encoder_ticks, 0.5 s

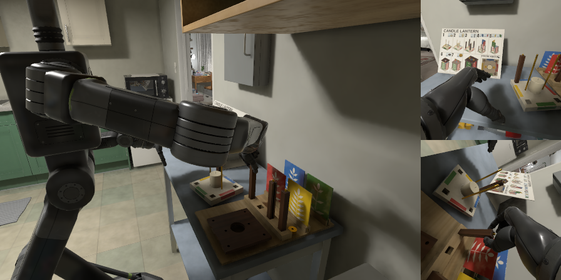R joints 76 49 -95 91 97 -33 -62, 534 -173 154, 43 -3 -90, 6 100 0, 8, tips 15 30 124, 16 62 126, 7 43 74, -10 40 66, -21 39 60. L joints -30 19 -10 130 -4 -31 61, 339 154 111, 46 -52 -71, -88 -39 -29, 96, tips 15 12 123, 21 -106 124, 4 -106 125, -13 -107 122, -28 -104 102. Torso joints 395. Base. Camera 94 -794 540, 38 86 -35, 91 -42 -2
2915,2605,970,3081,3152,1668,1342,8,15,30,124,16,62,126,7,43,74,-10,40,66,-21,39,60,1702,2267,1932,3531,2002,1697,2738,96,15,12,123,21,-106,124,4,-106,125,-13,-107,122,-28,-104,102,395,0,0,2048

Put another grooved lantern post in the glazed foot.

2915,2605,969,3081,3152,1668,1342,0,18,57,113,20,34,114,7,43,72,-10,40,63,-21,39,57,1702,2267,1932,3531,2002,1697,2738,96,15,12,123,21,-106,124,4,-106,125,-13,-107,122,-28,-104,102,395,0,0,2048
